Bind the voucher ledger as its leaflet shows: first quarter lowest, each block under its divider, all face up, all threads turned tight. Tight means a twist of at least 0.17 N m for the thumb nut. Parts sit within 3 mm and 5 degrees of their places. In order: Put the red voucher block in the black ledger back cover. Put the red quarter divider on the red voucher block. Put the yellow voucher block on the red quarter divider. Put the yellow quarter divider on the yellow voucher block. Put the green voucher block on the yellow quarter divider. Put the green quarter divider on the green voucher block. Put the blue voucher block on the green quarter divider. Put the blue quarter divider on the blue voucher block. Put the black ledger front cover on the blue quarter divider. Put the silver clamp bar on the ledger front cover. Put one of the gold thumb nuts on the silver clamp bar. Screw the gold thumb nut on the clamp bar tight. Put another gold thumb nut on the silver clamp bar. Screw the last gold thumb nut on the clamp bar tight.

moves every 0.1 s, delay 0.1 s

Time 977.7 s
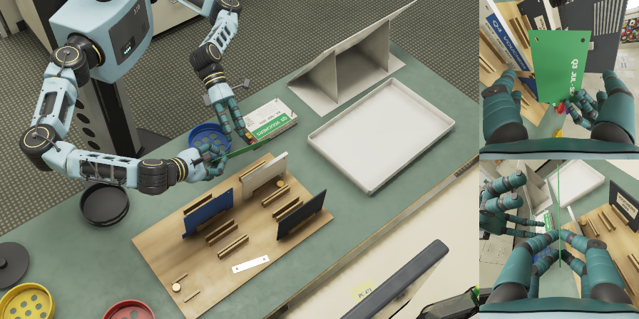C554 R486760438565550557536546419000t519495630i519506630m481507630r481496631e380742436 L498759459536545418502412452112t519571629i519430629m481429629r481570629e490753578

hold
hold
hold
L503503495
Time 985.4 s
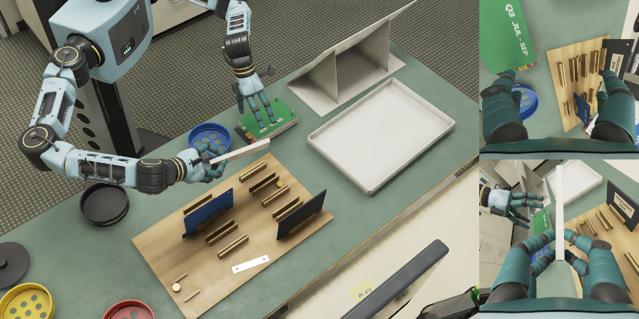C554 R486760438565551556535545418004t519491629i519511630m481511630r481491630e379742436 L511776486527584453535446423112t519571629i519429628m481430628r481570629e494751586

L470466445473511481500
L470466446473511481500
L472468450475510483500
L477471458479508485500
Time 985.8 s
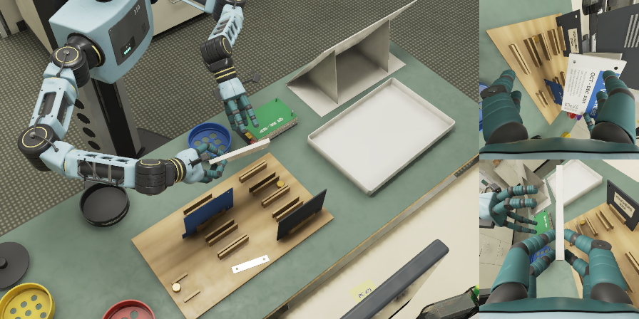C554 R486760438565551556535545418004t519491629i519511630m481511630r481491630e379742436 L501762465535556425510418443112t519571629i519429628m481430628r481570629e492752580

L484480471484506489500
L491490484
hold
L499500500
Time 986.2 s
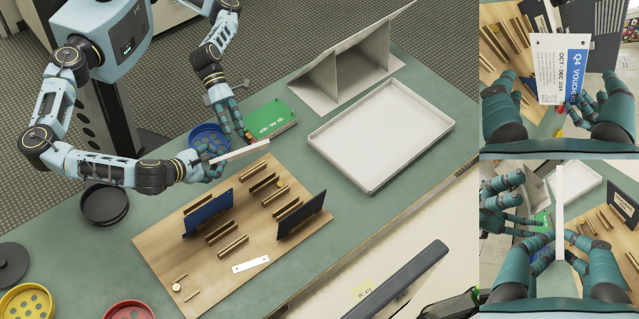C554 R486760438565551556535545418004t519491629i519511630m481511630r481491630e379742436 L497759459536546418502412452112t519571629i519429628m481430628r481570629e490753577

hold
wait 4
L500500502
hold
hold
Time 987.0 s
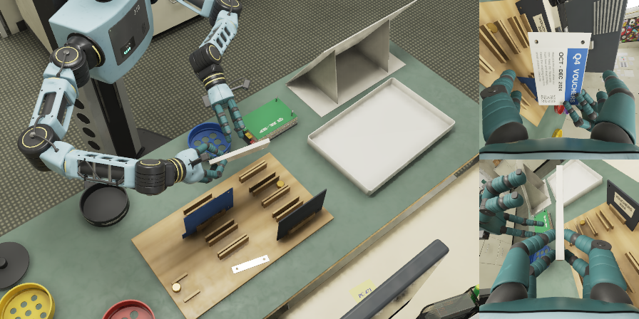C554 R486760438565551556535545418004t519491629i519511630m481511630r481491630e379742436 L498759459536545418501412452112t519571629i519429628m481430628r481570629e490754578

hold
L503503495
L506508488
L510513479500501500500
L511515475
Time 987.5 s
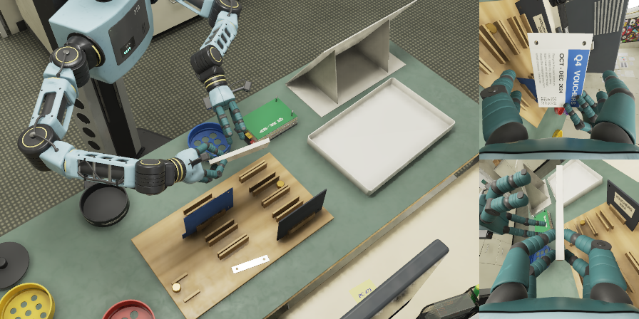C554 R486760438565551556535545418004t519491629i519511630m481511630r481491630e379742436 L499761456536545418501412452112t519571629i519429628m481430628r481570629e488754575

L510513478
L508510484
L504505491
Lt500494503i500505503m500504503r500494503
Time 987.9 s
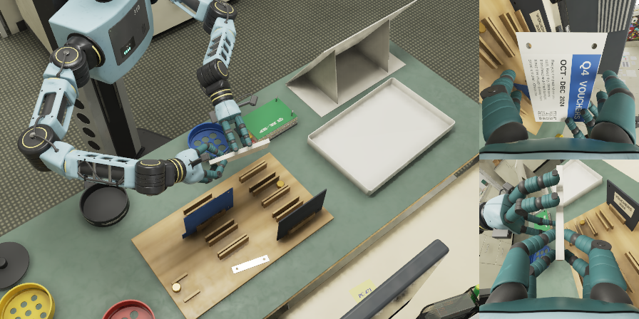C554 R486760438565551556535545418004t519491629i519511630m481511630r481491630e379742436 L502765449535546418501412452112t519571629i519429628m481430628r481570629e484753569

Lt500488503i500511503m500510503r500488503
L499499501500500499500t500488502i500512502m500511502r500488502
Lt500495500i500507501r500494501
L499500502500500500500t500503500i500505500m500505500r500502500
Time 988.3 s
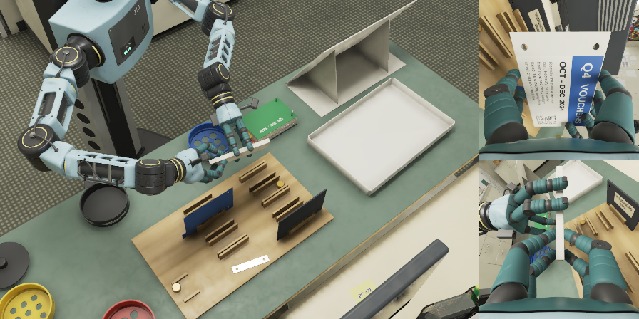C554 R486761438565551556536545418004t519491629i519511630m481511630r481491630e379742436 L503766448535545418501412452105t519561631i519439631m481440631r481561631e484753569

Lt500494501i500509502m500507502r500491502
Lt500479503i500528503m500527503r500468503
Lt500464501i500546499m500545499r500448498
R499498500500500500500t500518490i500469479m500469479r500530480 Lt500462500i500554496m500553496r500443495
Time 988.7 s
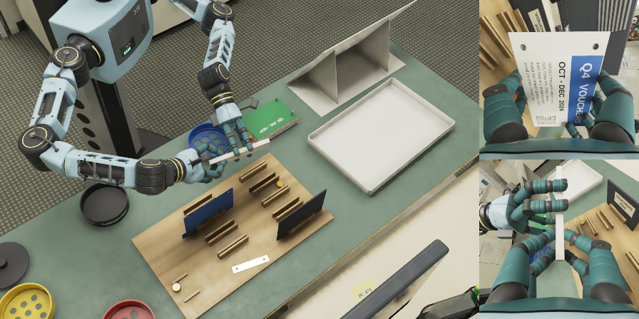C554 R486761438565551556536545418004t519491629i519511630m481511630r481491630e379742436 L503766448535546418501412452100t519558631i519442631m481442632r481559631e484753569

R494493496t500506497i500488495m500488495r500511495 Lt500466501i500552497m500550497r500448497
R487488490t500499500i500501500m500501500r500499500 Lt500470501i500547498m500546498r500454498
R479482483t500497500i500503500m500503500r500497500 Lt500473502i500543500m500542500r500457500
R473481477499500499500t500500499i500501500m500500499r500500499 L502501505501500500500t500475502i500540501m500539501r500460501
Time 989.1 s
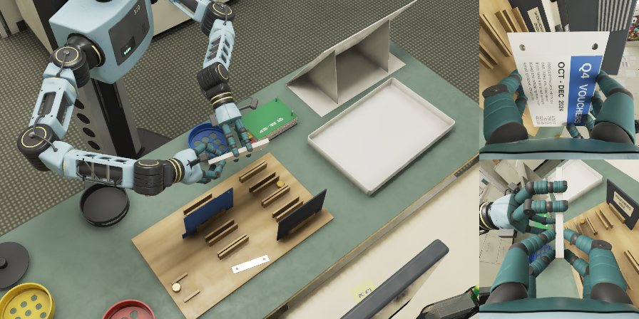C554 R481757434565551556535545418008t519489630i519513630m481513631r481488630e378741436 L503766448535546418501412452099t519557631i519442631m481442632r481558632e484753569

R471493474494496499500t500498500i500502500m500501500r500498500 L503503514505498503500t500476502i500538501m500537501r500463501
R471510471487492498500t500497501m500502500r500496500 L506507527510496507500t500477502i500537501m500536501r500464501
R475532469478488496500t500496502i500502501m500503501r500496501 L511514544517493512500t500478502m500535501r500465501
R478550470472485495500i500502500 L516519557522491516500i500536502m500535502
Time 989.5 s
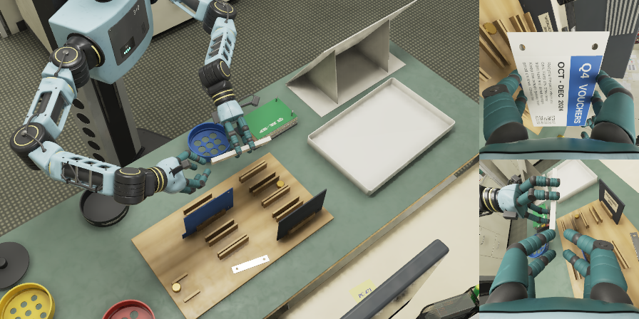C554 R472762423562558553544530415013t519485631i519515631m481515631r481485631e375741436 L505769457535558427512420441100t519557631i519441631m481442632r481558631e487753572

R481561472469483494500t500498500r500498500 L518523564525490518500
R483563476470484495500t500498500i500501500m500501500 L518524567527489519500t500479502i500535502m500534502r500466502
R488553483479489497500t500499500r500499500 L518524568527489520500
R492540492488494499500 L518524568528489520500
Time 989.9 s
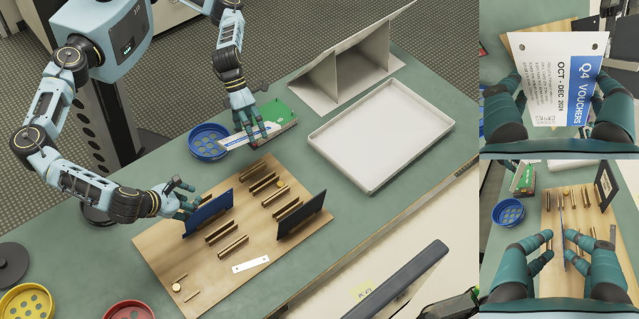C554 R467780416557569544559503419016t519484631i519516631m481516631r481484631e373743436 L511777477529581449532441425100t519557631i519441631m481442632r481558632e492751580

R496523498 L519524568528489520500
L519525568528489520500
L519525568528489520500
L518526565526489519500
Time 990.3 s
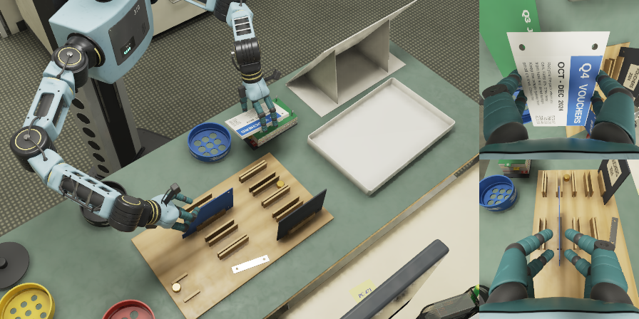C554 R466786415556571543560500420016t519484631i519516631m481516631r481484631e373744437 L518787500513597480551476418100t519557631i519441631m481442632r481558632e494750584

L513527550520492515500
L508528533513495509500
L503524516507498504500
L500518508
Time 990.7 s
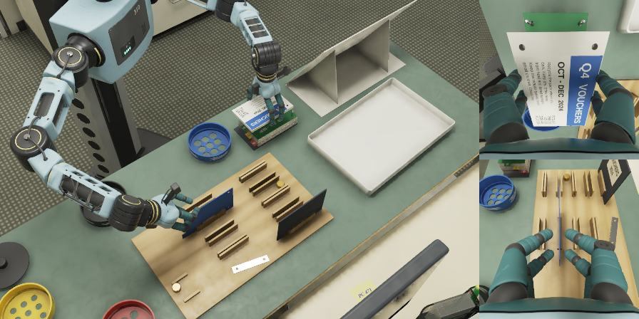C554 R466786415556571542560500420016t519484631i519516631m481516631r481484631e373744437 L522797513500600499559499419100t519557631i519441631m481442632r481558632e494752585

L499511503
L499506502
hold
hold
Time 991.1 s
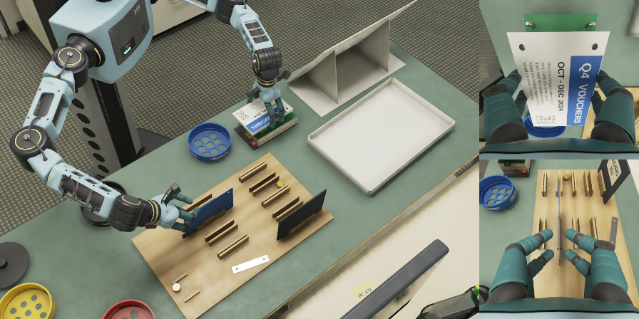C554 R466786415556571542560500420016t519484631i519516631m481516631r481484631e373744437 L522799514500600500559500419100t519557631i519441631m481442632r481558632e494753585

hold
R500505501 L502500503
R500511502 L505500505500500501500
R500518502 L509501508
R499521502t500505500i500496500m500495500r500504500 L511501509
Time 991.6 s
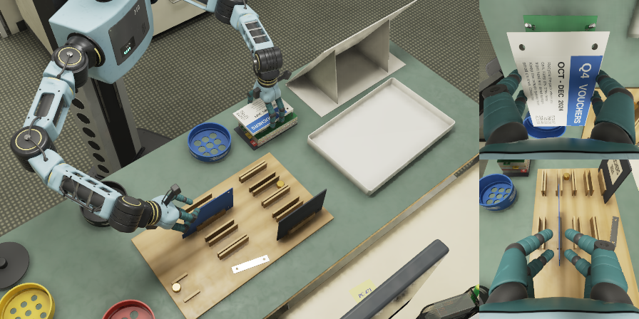C554 R467789415556571542560500420016t519484631i519516631m481516631r481484631e373745437 L523800515500600500559500419100t519557631i519441631m481442632r481558632e494753586

R499521502 L511502509
R499517501t500505500i500496500r500504500 L508502507499501500500
R499511501t500505500i500496500m500495500r500504500 L504504505
Rt500505500i500496500m500495500r500504500 L501506503
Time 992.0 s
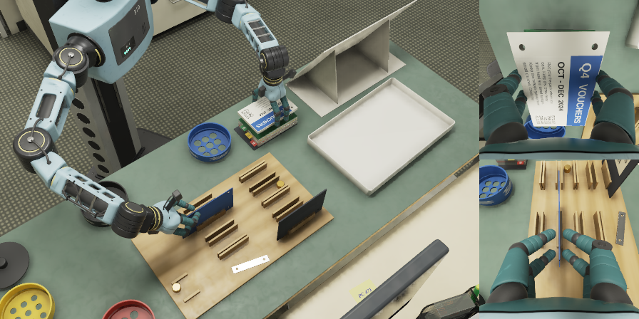C554 R467796415556571543560500420007t519489631i519512631m481512631r481487631e374746437 L526801517499600500559500419100t519557631i519441631m481442632r481558632e495753587

Rt500505500i500496500r500504500 L499509502
Rt500504500i500496500m500495500r500504500 L498511501
Rt500500499i500496500m500501500r500504500 L499512501
Rt500499500i500501500m500501500r500504500 L500512501
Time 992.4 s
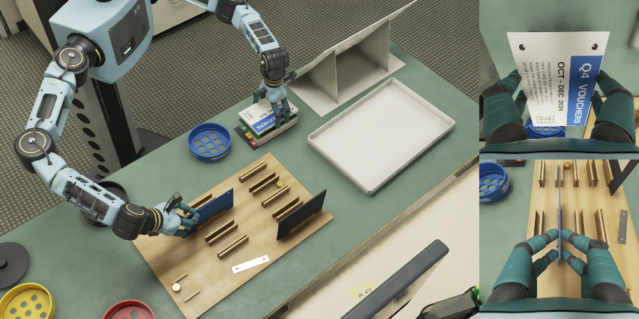C554 R466796415556571542560500420000t519493632i519509631m481508632r481492631e374746437 L526804517499600500558500419100t519557631i519441631m481442632r481558632e494755587

Rt500512494i500484492m500483491r500515492 L500511502
Rt500522487i500470480m500468479r500529480 L500509502
Rt500528481i500461468m500460467r500537468 L499505502
R499497502m500461469r500536470 L499502502t500484503i500526503m500525503r500475503
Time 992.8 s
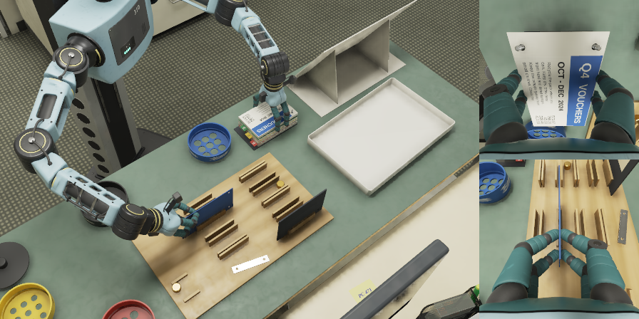C554 R466796415556571542560500420000t519495630i519507630m481507630r481495630e374746437 L527808517499600500558500419100t519557631i519441631m481442632r481558632e494756587

R499492502t500526483i500462469 Lt500495501i500509502m500508502r500492502
R500484502 L500499502t500501500i500499500m500499500r500501500
R500472501m500462469 L500489501t500503500i500497500m500497500r500503500e499498496
R501460503501500500500 L499476500t500500501i500499500m500499500r500500501e499493498
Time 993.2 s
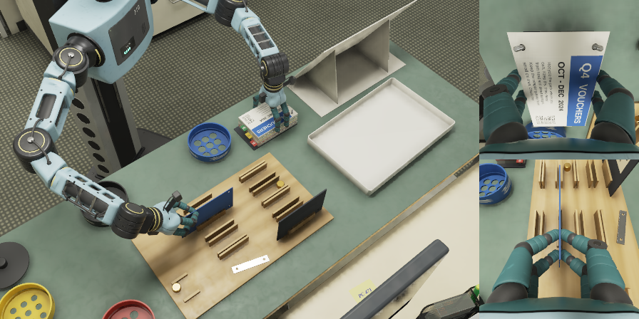C554 R466794415556571542560500420000t519496630i519507630m481506630r481495630e373746437 L527808517499600499558500419104t519559631i519439631m481440631r481560631e494756587

R506451510505502500500 L495460494497501498500t500501500i500498500m500498500r500501500e501488499
R512448518510505502500 L490451486493503495500t500509498i500491498m500491498r500509498
R522452529517509503500 L483451471486505490500t500510497r500509497
R529458537523512504500e513495498 L477456459480508486500t500508498i500494498
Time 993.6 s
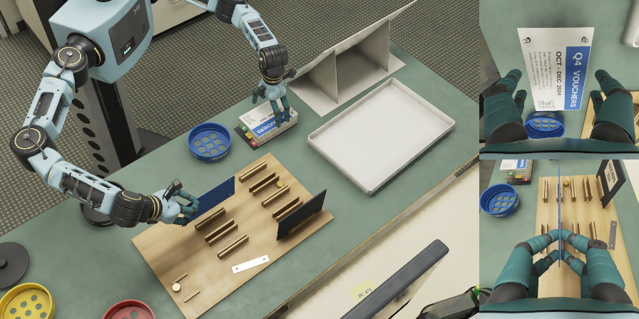C554 R469778418557569545557506418000t519496630i519507630m481506630r481495630e374743436 L525795514503600495557494418112t519565630i519433630m481434631r481565631e495752587

R533463543526514504500 L472462450476509483500m500497499
R533465543526515505500 L470464447474510482500m500499499r500502499
R529470538523513504500 L469465446474510481500
R523476531519510503500 L470465445474510481500
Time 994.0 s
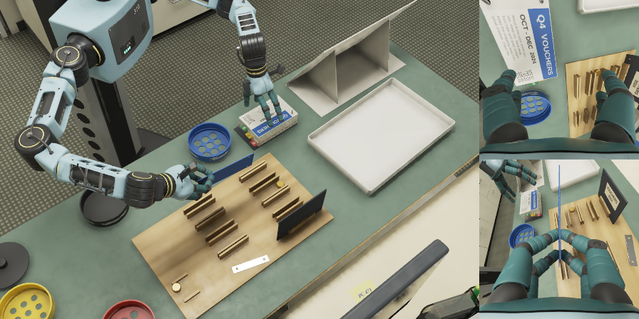C554 R482764433562556554540536416000t519496630i519507630m481506630r481495630e378742436 L515780494522591464542458420112t519570629i519430629m481430629r481570629e495751588

R514485519512506501500 L470465445474510482500
L470465445473511482500
L470465445473511481500
R499499502 L471467447474510481500
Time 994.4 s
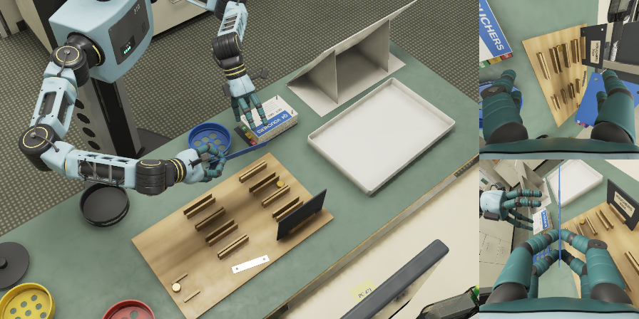C554 R486760438565551556536545418000t519496630i519507630m481506630r481495630e379742436 L507770477532573439524432431112t519570629i519430629m481430629r481570629e493752583

L474470453477509484500
L479475463481507487500
L487485478487505492500
L494494490
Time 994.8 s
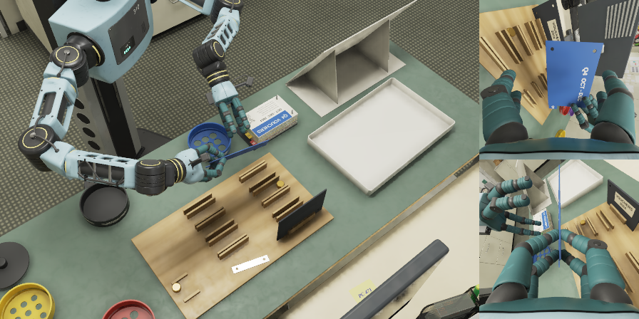C554 R486760438565551557536545418000t519496630i519507630m481506630r481495630e379742436 L498760461536549421504414449112t519570629i519430629m481430629r481570628e490753578

hold
hold
hold
hold
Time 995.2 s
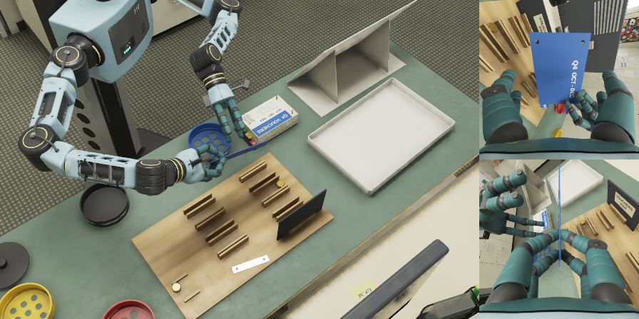C554 R486760438565551557536545418000t519496630i519507630m481506630r481495630e379742436 L498759459536545418502412452112t519570629i519430629m481430629r481570628e490753578

L502503494
L506508486501500499500
L510513477
L511515473
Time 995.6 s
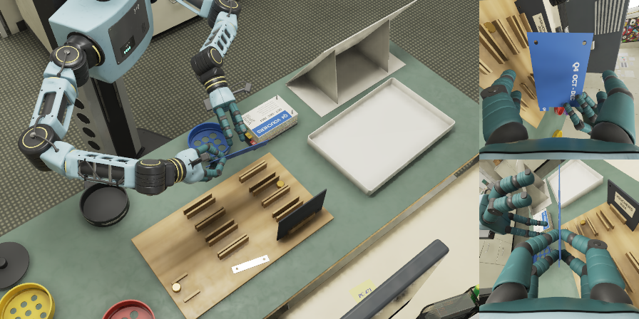C554 R486760438565551556536545418000t519496630i519507630m481506630r481495630e379742436 L500762454536546419501413451112t519570629i519430629m481430629r481570628e488753574

L510513476500500500500
L508510482
L504505491
L502502497t500493502i500505502m500506502r500495502
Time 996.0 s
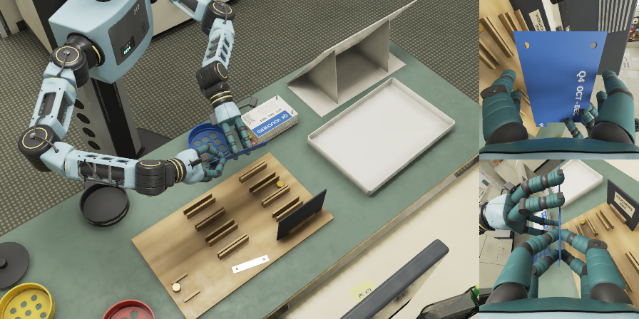C554 R486760438565551556536545418000t519496630i519507630m481506630r481495630e379742436 L503766447536546419501413451112t519570629i519430629m481430629r481570629e483752568

L500500500t500487502i500511502m500512502r500489502
Li500511502m500511502r500489502
Lt500494500m500508501r500492501
Lt500498501i500505502m500504502r500495502
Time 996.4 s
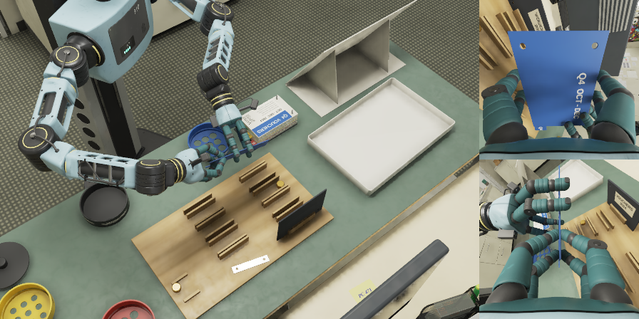C554 R486760438565551557536545418000t519496630i519507630m481506630r481495630e379742436 L503766447536546419501413451104t519560631i519440631m481440631r481560631e483752568

Rt500525483m500461468r500535471 Lt500492503i500513504m500513504r500487504
Lt500486503i500520504m500521504r500479504
Lt500484502i500523503m500524503r500476503
R499498501t500520488i500469478m500469478r500528480 Lt500477502i500535502m500535501r500465502
R494494496t500507497i500488495m500488495r500511495 Lt500477502i500536502m500536501r500464502
R487488490t500499500i500501500m500501500r500499500 Lt500479502i500533502m500533501r500467502
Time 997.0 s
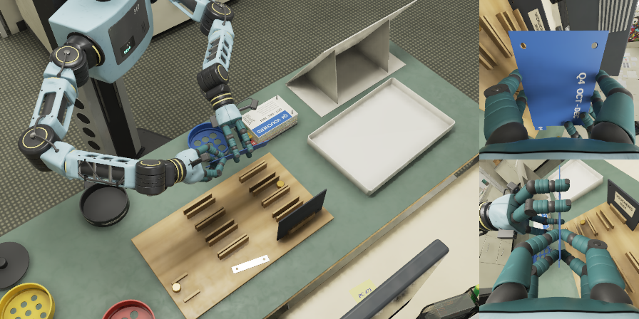C554 R485760438565551557536545418000t519496630i519507630m481506630r481495630e379742436 L503766447536546419501413451100t519558631i519442632m481442632r481559632e483752568

R477480481t500497500i500503500m500503500r500497500 Lt500480502i500530502m500530502r500469502
R467475472500501500500t500501499i500499499m500499499r500501499 L502501505501499500500t500481503i500528503m500527503r500470503
R460478466498502500500t500499499i500501499m500500499r500499499 L503504515505498503500t500483503i500526503m500526503r500473503
R455486461496505501500t500491500i500507500m500508500r500491500 L506509528510496507500t500484503i500525503m500525503r500474503
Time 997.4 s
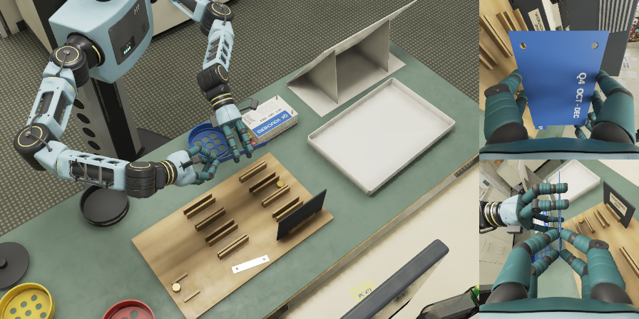C554 R478754431565551556535545418000t519494630i519509631m481508631r481493630e375740436 L503766447536547419502413451100t519558631i519441632m481442632r481558632e483752568

R451497455493508502500t500490501i500508500r500490501 L512516545517493512500
R448506452491510503500t500491502i500507501m500507501 L515521557522491516500t500482503i500528503m500528503r500472503
R447511449489511503500t500496501 L517525565525490518500t500480502i500530502m500530502r500470502
R446513449488512503500m500502500 L518526567526490519500i500531502m500531502r500469502
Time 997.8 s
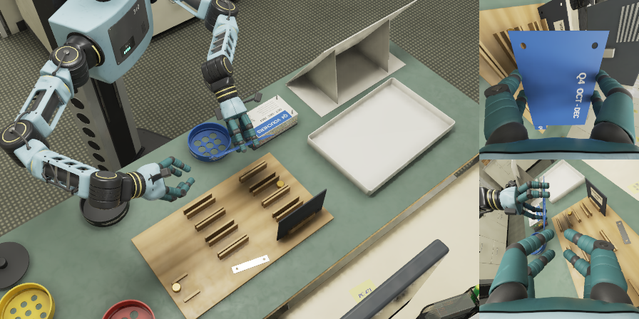C554 R459754413570557544525538411017t519483631i519517631m481516631r481484631e364739438 L508773465534569436521428434100t519558632i519441632m481442632r481558632e489752576

R446514448488512503500t500499500 L519526568527489520500t500479502
R445515448488512503500r500499500 L519527569527489520500t500480502
R446515448489512503500e483501507 L519527569528489520500t500481502i500529502m500529502r500471502e505499511
R446515449489513504500e486502506 L519527569527489520500t500482503i500528503r500473503
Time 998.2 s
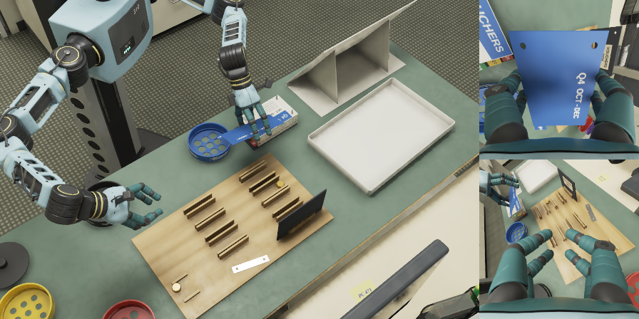C554 R441760395573564526511526404018t519483631i519517631m481517631r481483631e356738442 L514783488522590464543458420100t519557631i519441632m481442632r481558632e493751582

R447514449488513504500 L519528568528490520500t500483503i500527503m500527503r500474503
R446514449488513504500 L518528565526490519500i500526503m500526503r500475503
R446514449488513503500 L513529551521492515500i500527503r500474503
R446515448488513503500 L508529534514494510500t500481502i500529502m500529502r500471502
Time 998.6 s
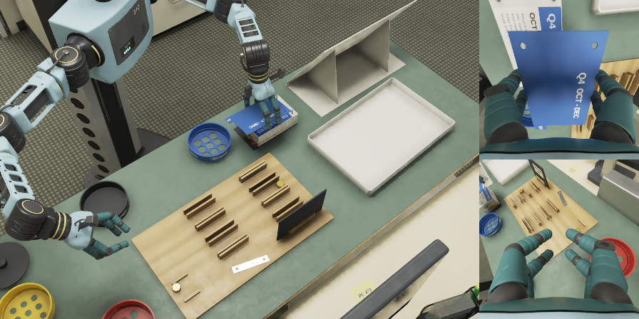C554 R422765377573568506496514401019t519482631i519517631m481517631r481483631e352738443 L521793510504600493557492418100t519558632i519441632m481442632r481558632e494752585

R448517449488513503500 L504526518t500480502i500531502m500531502r500470502
R452519453489512503500 L501521508r500469502
R465522467492509503500 L500513504m500530502r500470502
R480523483 Lt500481502i500529502m500529502r500472502
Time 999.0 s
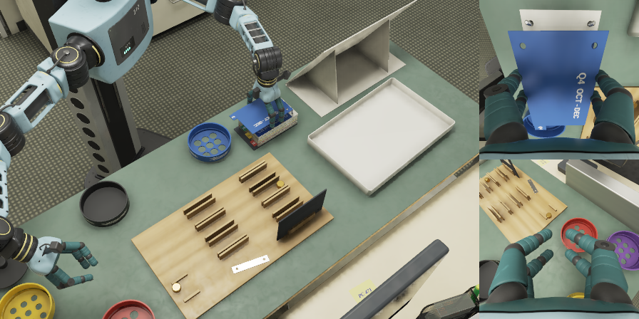C554 R407770362571570490483503401019t519482631i519517631m481517631r481483631e354739442 L522801514500600500560500420100t519557632i519441632m481442632r481558632e493755585

R493518495
R499510500 Lt500482503i500527503m500527503r500473503
Lt500483503i500526503r500474503
Lt500484503m500525503r500475503
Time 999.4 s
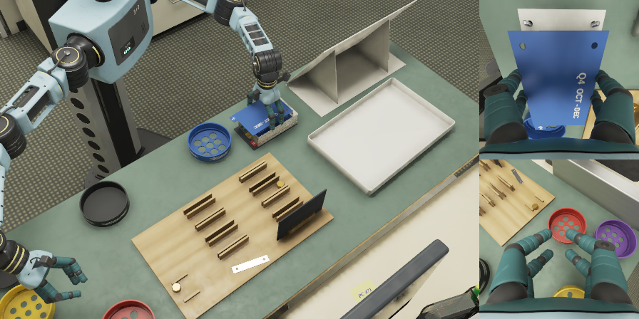C554 R404776359569571486481500402019t519482631i519517631m481517631r481483631e354739442 L522802514500600500560500420100t519558632i519441632m481442632r481558632e494755585

Lt500483503m500526503
Lt500481502i500529502m500529502r500472502
Lt500479502i500531502m500531502r500470502
Li500532502m500532502r500469502
Li500531502m500531502
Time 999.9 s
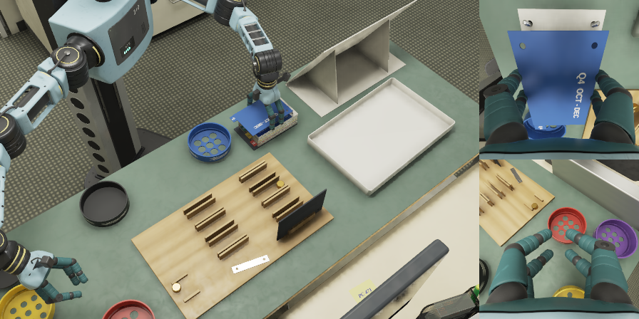C554 R404776359569571486481500402019t519482631i519517631m481517631r481483631e354739442 L522802514500600500560500420100t519557632i519441632m481442632r481558632e494755585

Lt500481502i500530502m500530502r500471502
Li500529503m500529503r500472503
Lt500482503i500528503m500528503r500473503
Li500527503m500527503r500474503
Lt500483503i500526503m500526503
Lt500482503i500528503m500527503r500473503
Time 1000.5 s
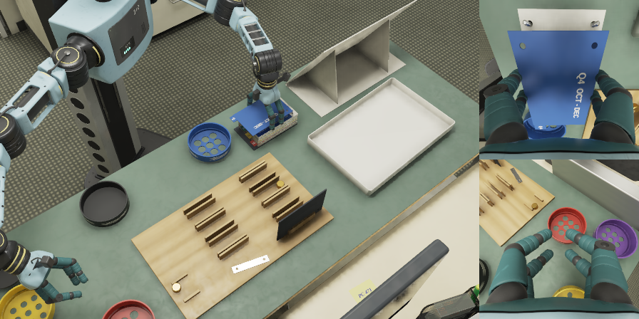C554 R404776359569571486481500402019t519482631i519517631m481517631r481483631e354739442 L522802514500600500560500420100t519558632i519441632m481442632r481558632e494755585

Lt500480502i500530502m500530502r500471502
Lt500479502i500532502m500531502r500469502
L502499503t500478502m500532502r500468502
L506500505499501500500t500479502r500469502
L511501508t500480502i500531502m500530502r500470502
L513501510499501500500t500481502i500530502r500471502
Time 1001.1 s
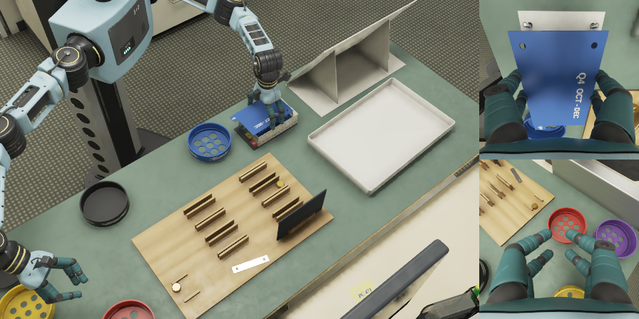C554 R404776359569571486481500402019t519482631i519517631m481517631r481483631e354739442 L523802515500600500559500419100t519557632i519441632m481442632r481558632e494755586

L511502509i500529503m500529503r500472503
L506505505t500482503i500528503m500528503r500473503
R499499502 L501508502i500527503m500527503r500474503
L499510501
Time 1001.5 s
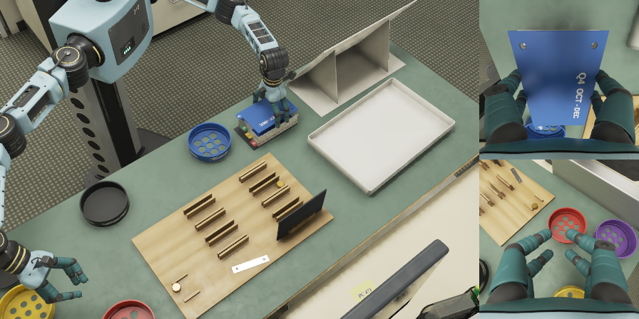C554 R404776359569571486481500402019t519482631i519517631m481517631r481483631e354739442 L526803517500600499559499419100t519557632i519441632m481442632r481558632e494755587

L498510501i500528503r500473503
L499509501t500479502i500531502m500530502r500470502
L499507501t500490502i500515503m500515503r500485503
L499504501500501500500t500500501i500499500m500500501r500501500
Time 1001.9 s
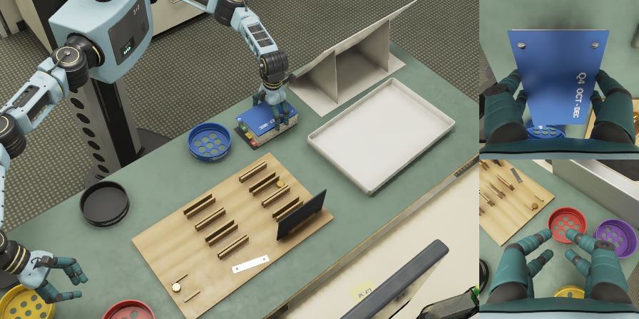C554 R404776359569571486481500402019t519482631i519517631m481517631r481483631e354739442 L526806517500600499559499419100t519557632i519441632m481442632r481558632e494756587

Lt500502500i500498500m500498500r500502500
Lt500504500i500496500m500496500r500504500
L499498502t500509498i500492498m500492498r500509498
L499493502t500510497i500491497m500491497r500509497
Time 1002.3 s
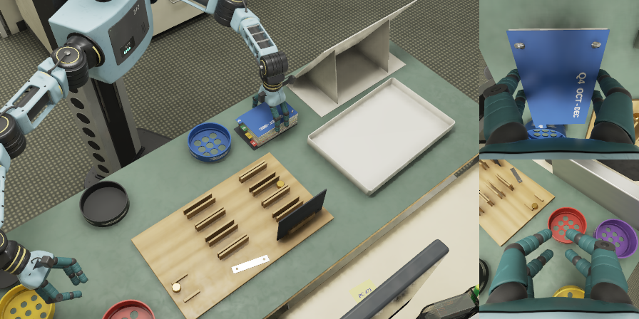C554 R404776359569571486481500402019t519482631i519517631m481517631r481483631e354739442 L526807516500600499558499418112t519563631i519436631m481436631r481564631e494756587

L500484502500499500500t500506498i500495498m500494498r500506498
L500474501
L495464493496501497500t500504497i500496497m500495497r500505497
L487456478489504493500
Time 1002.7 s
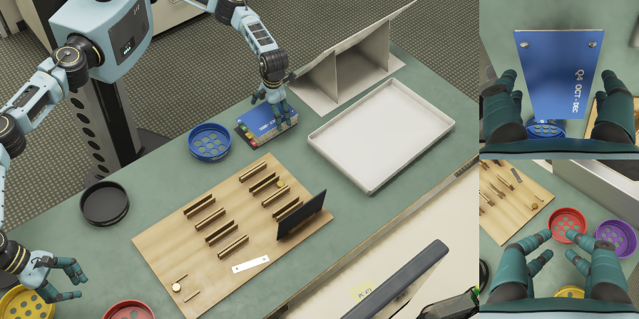C554 R404776359569571486481500402019t519482631i519517631m481517631r481483631e354739442 L526800516501600498558498419112t519570629i519430629m481430629r481570629e494753587

L479452463482507487500i500496498
L472455451477509483500e500500501
L469458443473511481500i500499500e499502498
L467460440471511480500e497505494
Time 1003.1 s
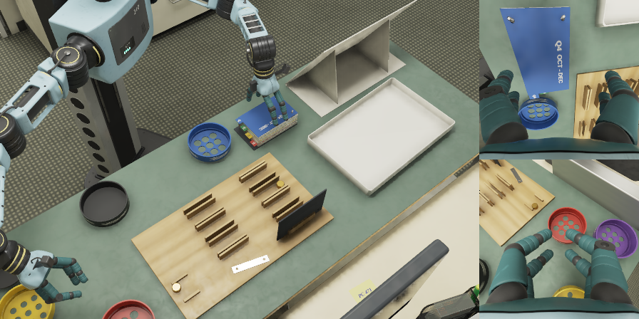C554 R404776359569571486481500402019t519482631i519517631m481517631r481483631e354739442 L520786503514597478550474417112t519573626i519426627m481427627r481574627e495752588

L467461439471512480500
L467462439470512480500
L467462439470512479500
L467462439470511479500
